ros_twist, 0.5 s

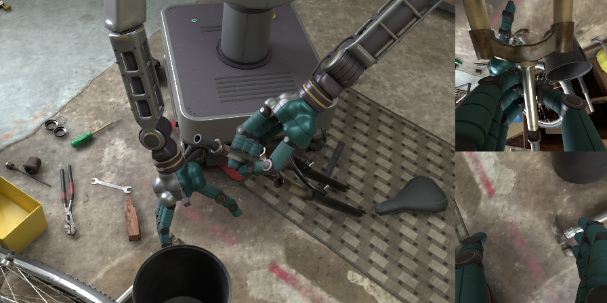R 584 -254 90, 36 31 -88, 17 -95 -26, 202, tips 0 -120 231, 37 118 234, 0 117 234, -37 117 234. L 611 -146 401, 17 -65 -74, 98 15 10, 0, tips 0 10 231, 37 -6 234, 0 -12 235, -37 -1 232. Camera 1372 -420 1402, -62 18 -76, 20 98 7

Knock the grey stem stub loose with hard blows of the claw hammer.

right_twist: {linear: {x: -0.014, y: 0.020, z: -0.005}, angular: {x: 0.00, y: 0.00, z: 0.00}}
right_gripper: {position: 0.202}
right_thumb: {thumb_x: 0.000, thumb_y: 0.000, thumb_z: 0.000}
right_index: {index_x: 0.000, index_y: 0.000, index_z: 0.000}
right_middle: {middle_x: 0.000, middle_y: 0.000, middle_z: 0.000}
right_ring: {ring_x: 0.000, ring_y: 0.000, ring_z: 0.000}
left_twist: {linear: {x: 0.000, y: 0.000, z: 0.000}, angular: {x: 0.00, y: 0.00, z: 0.00}}
left_gripper: {position: 0.000}
left_thumb: {thumb_x: 0.000, thumb_y: 0.000, thumb_z: 0.000}
left_index: {index_x: 0.000, index_y: 0.000, index_z: 0.000}
left_middle: {middle_x: 0.000, middle_y: 0.000, middle_z: 0.000}
left_ring: {ring_x: 0.000, ring_y: 0.000, ring_z: 0.000}
